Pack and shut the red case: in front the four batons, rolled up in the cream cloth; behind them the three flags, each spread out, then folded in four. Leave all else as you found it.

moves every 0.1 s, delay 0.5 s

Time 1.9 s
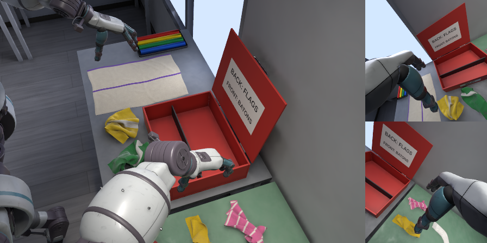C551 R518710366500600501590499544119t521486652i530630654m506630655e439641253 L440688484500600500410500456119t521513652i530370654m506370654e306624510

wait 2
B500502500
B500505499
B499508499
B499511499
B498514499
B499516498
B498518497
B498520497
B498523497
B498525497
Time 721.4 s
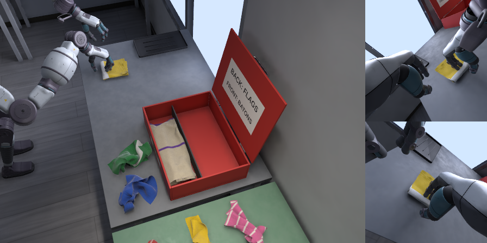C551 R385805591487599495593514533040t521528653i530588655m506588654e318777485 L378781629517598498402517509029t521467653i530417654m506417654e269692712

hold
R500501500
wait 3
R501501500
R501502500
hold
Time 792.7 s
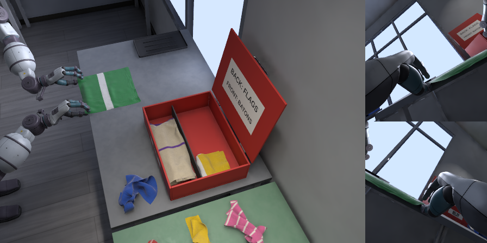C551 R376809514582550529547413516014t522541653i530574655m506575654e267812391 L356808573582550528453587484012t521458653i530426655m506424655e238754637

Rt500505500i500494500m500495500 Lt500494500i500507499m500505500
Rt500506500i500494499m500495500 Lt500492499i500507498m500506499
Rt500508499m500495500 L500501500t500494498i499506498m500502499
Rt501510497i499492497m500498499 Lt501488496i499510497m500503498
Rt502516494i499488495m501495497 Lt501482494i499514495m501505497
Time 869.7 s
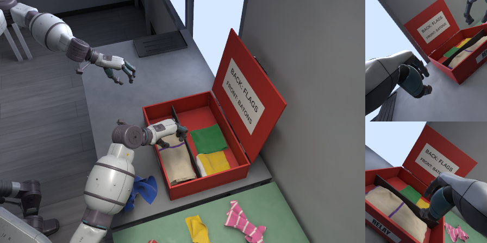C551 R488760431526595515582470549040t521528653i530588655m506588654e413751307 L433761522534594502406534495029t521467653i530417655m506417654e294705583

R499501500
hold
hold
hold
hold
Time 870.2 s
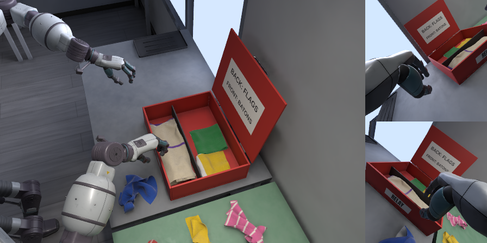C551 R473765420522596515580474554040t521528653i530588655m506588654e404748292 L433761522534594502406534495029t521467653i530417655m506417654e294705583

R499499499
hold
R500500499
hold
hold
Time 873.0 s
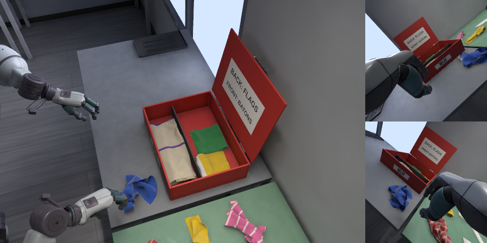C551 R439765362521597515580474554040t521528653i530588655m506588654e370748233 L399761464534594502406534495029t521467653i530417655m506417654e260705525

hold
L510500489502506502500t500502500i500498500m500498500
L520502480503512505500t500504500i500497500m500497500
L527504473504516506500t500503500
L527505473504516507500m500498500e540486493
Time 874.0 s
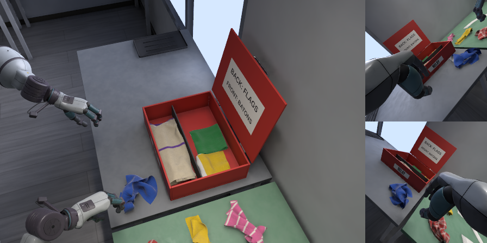C551 R438765361521597515580475554040t521528653i530588655m506588654e369748233 L406762456528596501405528512035t521470653i530414655m506414654e273702522

L524508472504516506500
L523509472504516506500e543493479
L523510472504516506500e543496477
L523511473504516506500e542502476
L522512473503516506500e541507475
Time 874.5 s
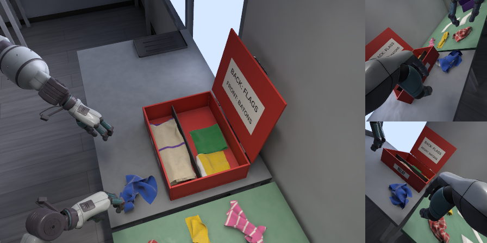C551 R438765361521597515580474554040t521528653i530588655m506588654e369748233 L418765442518598501409516539035t521470653i530414655m506414654e294695515

L521515473503516506500
L521515473504516506500
L520516473504516506500
L520518474504516506500
L518521475504516506500e536516466
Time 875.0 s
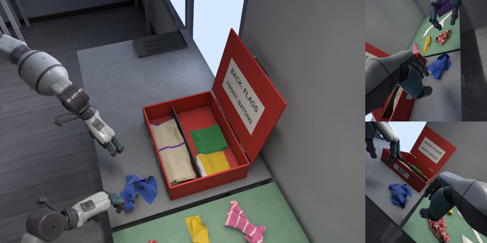C551 R438765361521597515580474554040t521528653i530588655m506588654e369748233 L429770428508600505423503563035t521470653i530414655m506414654e315694504

L517523476504516506500e533515465
L513527478504516506500e532517464
L510528482504515505500
L506518489502509503500
L503506496501503501500
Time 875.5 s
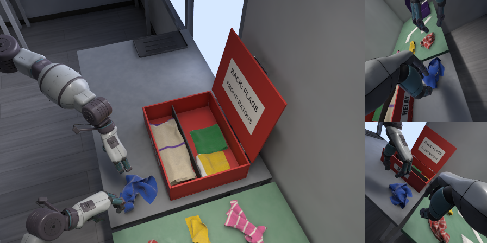C551 R438765361521597515580474554040t521528653i530588655m506588654e369748233 L439778415499600510444491582035t521470653i530414655m506414654e335702488

hold
hold
hold
L500501500
hold
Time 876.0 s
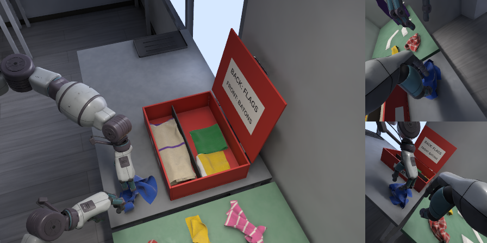C551 R439765361521597515580475554040t521528653i530588655m506588654e369748233 L444790407494599516464483592035t521470653i530414655m506414654e345709476

L500501501
hold
hold
hold
L500506500
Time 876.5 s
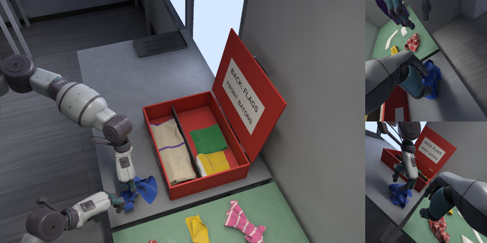C551 R438765361521597515580474554040t521528653i530588655m506588654e369748233 L444789407494598516464483592035t521470653i530414655m506414654e345709476

L500512501
L499516501
L500515501
L499512500
L500508500
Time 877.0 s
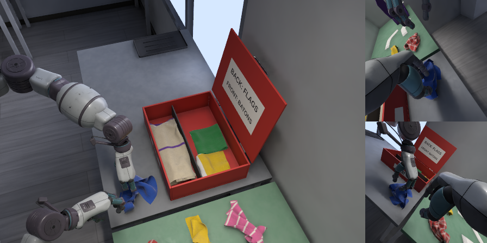C551 R438765361521597515580474554040t521528653i530588655m506588654e369748233 L444790407494598516464483592035t521470653i530414655m506414654e345709476

L500505500e501500499
L500506501e501500499
L500506501
L500505501
L500503500
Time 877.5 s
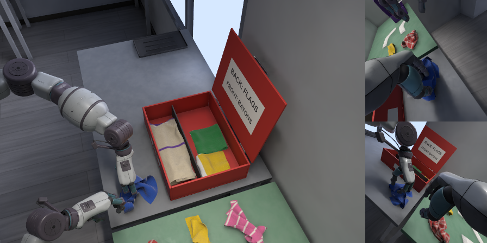C551 R438765361521597515580474554040t521528653i530588655m506588654e369748233 L444797408494598516464483592035t521470653i530414655m506414654e345714476

hold
hold
hold
hold
hold
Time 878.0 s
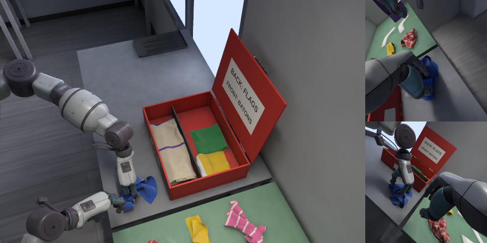C551 R438765361521597515580474554040t521528653i530588655m506588654e369748233 L444799408494598516464483592035t521470653i530414655m506414654e346714475

L500499500
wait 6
L501501501
L502503502
L502504502
L502503502
L501502503
L499501504
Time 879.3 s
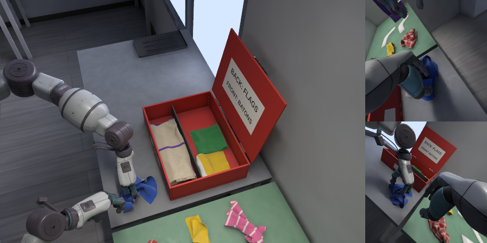C551 R438765361521597515580474554040t521528653i530588655m506588654e369748233 L444799408494598516464483592035t521470653i530414655m506414654e346714475

L498501505
L498500505
L498501505
L498501504
hold
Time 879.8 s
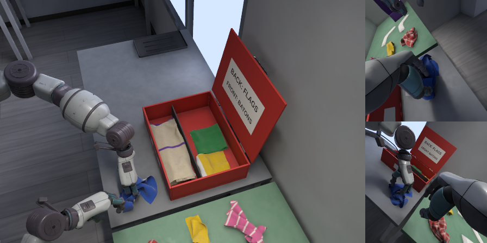C551 R438765361521597515580474554040t521528653i530588655m506588654e369748233 L445800409494598516464483592035t521470653i530414655m506414654e346715475

hold
hold
L499501501497500496500
L498502502495501492500
L497503504493501490500
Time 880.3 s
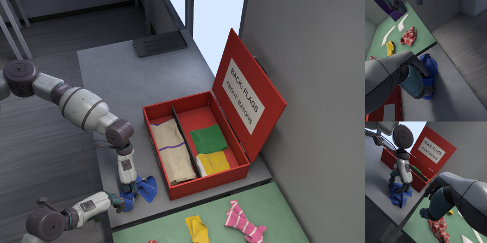C551 R438765361521597515580474554040t521528653i530588655m506588654e369748233 L444801411494598516464483592035t521470653i530414655m506414654e344716477

L498502502493501490500e482509519
L498503502493500490500
L498504501493500491500t500499500i500502500m500501500
L499503500495500494500t500497500
L500501499t501491499i500505499m500502500
L501499497t501486497i500509498m500504499
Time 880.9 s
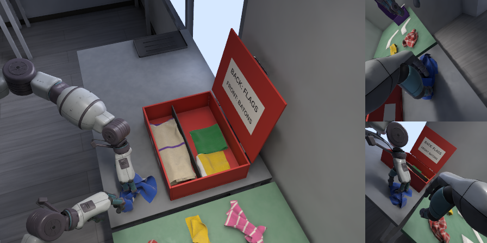C551 R438765361521597515580474554040t521528653i530588655m506588654e369748233 L443801412504599510464493593035t521470653i530414655m506414654e338719484

L501500497t501486497i499509498m500505499
L502500497i499507499m500505499
L501500498t499509503i500496502m500499501
L501500498t499508503i501497502m500501501
L501500497t499506502m500503501
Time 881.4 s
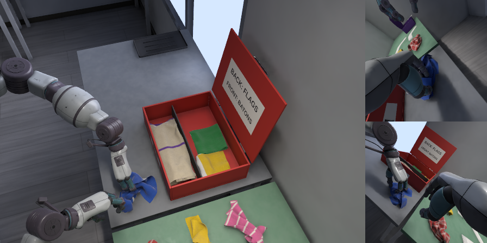C551 R438765361521597515580474554040t521528653i530588655m506588654e369748233 L443802411515599502464504593027t522464652i530418654m506415654e334723488

Lt500501500m500501500
Lt501494499i500504499m500501500
Lt501488497i499508498m500502499
Lt501485496i499509497m500504498
Lt501490497
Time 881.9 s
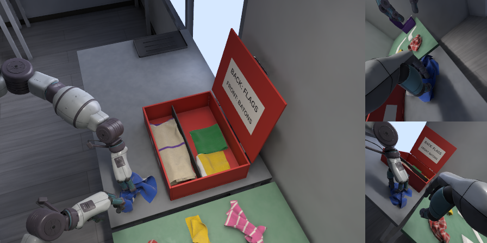C551 R438765361521597515580474554040t521528653i530588655m506588654e369748233 L444802410515599502464504593021t521462653i530422655m506419654e335723487

Lt500497500i500502500m500501500
Lt500500501i500500501
Lt500502501i500499501
Lt500503501
Lt499504501
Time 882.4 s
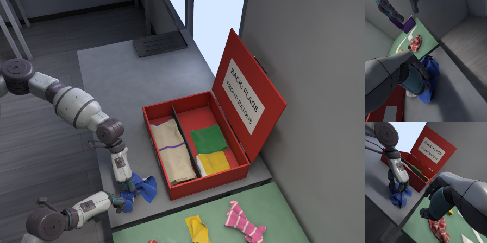C551 R438765361521597515580474554040t521528653i530588655m506588654e369748233 L444802410515599502464504593002t522450650i529430652m506423653e335723487

Li500499501m500500501
Lt500503501i500498501
Lt500503501
hold
hold
hold
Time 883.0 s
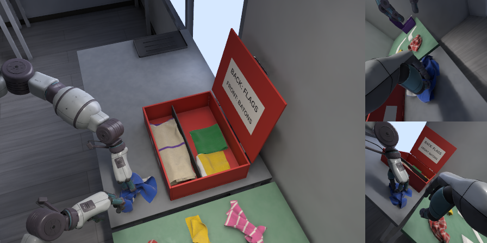C551 R438765361521597515580474554040t521528653i530588655m506588654e369748233 L444802410515599502464504593006t522453652i529429653m506423653e335723487

L500500500501500501500
L500500500503500501500t500495499i500503499m500502499
L501500499504500501500t501490497i500507498m500504499
L500500498504500502500t501487496i500508497m500504498
L500499499506500503500i500506498m500503499
L501499499508500504500e513482488
L501498498510500505500
L501499498510500506500t501492497i500506498m500502499
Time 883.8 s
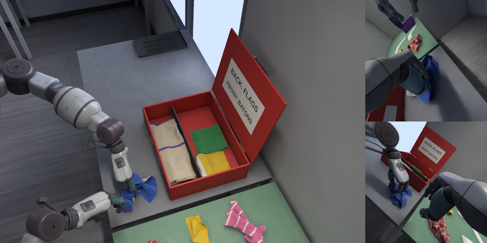C551 R438765361521597515580474554040t521528653i530588655m506588654e369748233 L444802410514599504464501593006t522454652i529429654m506424654e336721486

L501499498510500505500
L501499499510500505500
L501498499509500505500m500502500
L500499499509499505500
hold
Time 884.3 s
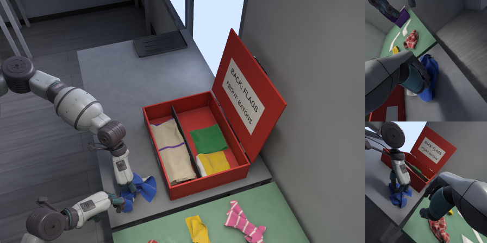C551 R438765361521597515580474554040t521528653i530588655m506588654e369748233 L444802410507598516464487592000t522450651i530431653m506427653e342714480

L500499499t501491497
Li500507498
hold
hold
Lm500502499
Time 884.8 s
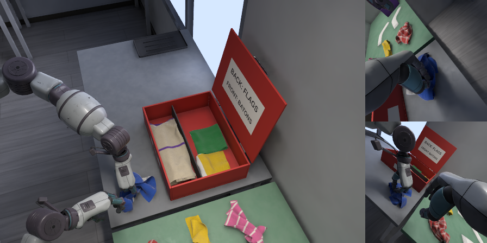C551 R438765361521597515580474554040t521528653i530588655m506588654e369748233 L444801410499595532465470589000t522450651i530431653m506428653e348709472

hold
hold
hold
hold
hold
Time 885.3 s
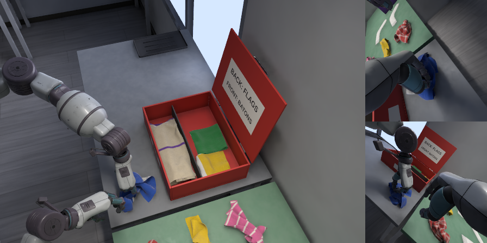C551 R438765361521597515580474554040t521528653i530588655m506588654e369748233 L444801410499595532465469589000t522450651i530432653m506428653e348709473

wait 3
R499504505500501502500t500502500i500498500m500499500 L500496501498500500500
R498508510501501504500t500505500i500495500m500496500 L499491503496500500500
R498510513501501505500t500508500m500492500 L497486507492499500500e491501514
R499510513501501504500t500504500i500495500m500496500 L495485510488499500500e484505521
R499510512500502504500t500503500i500495500m500496500 L492485515484499500500e477511528
R498510513501502505500t500503500i500495500m500497500 L489487518482499499500
R498510513501501505500 L488491521482500498500
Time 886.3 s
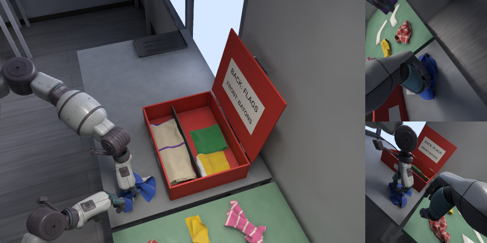C551 R438767363518597515581476553036t521530653i530586655m506587654e370749234 L444799410499595530465472589000t522450651i530432654m506428653e347709474

R498510512501501505500t500499500i500499500m500501500 L487495523482500497500
R498510512500501504500t500503499i500497499m500499500 L485500523482500496500
R498510512500502505500t500500501i500499500 L484503524483500494500
R498510513501502505500t500500501m500501500 L483506524484500494500e466529523
R498509512501501504500t500503500i500498500m500499500 L485508522486500495500
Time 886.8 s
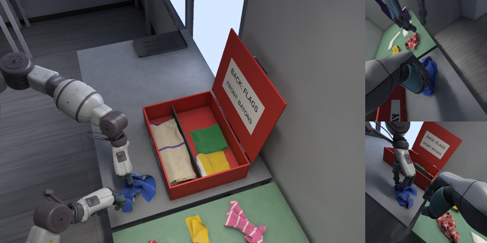C551 R437772369511598516584482551022t522536653i530579655m506579654e373753240 L440793416500600505464495593000t522450651i530432654m506428653e336715487

R499506507t500502499i500501500m500500501 L491506514491500497500
R500502502500500501500t500501500m500499500 L496503504496500499500
L500500499
R500500499
hold
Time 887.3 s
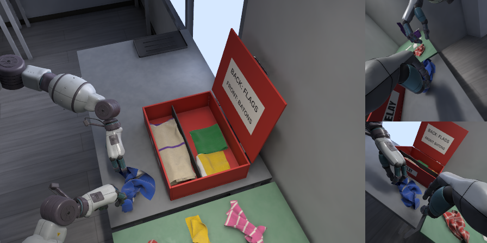C551 R435777375503598517586489549021t522537653i530577654m506580654e375757247 L433794427509597478465524591000t522450651i530431654m506428653e318729500

hold
L500500501
R501500501 L500500501
hold
hold
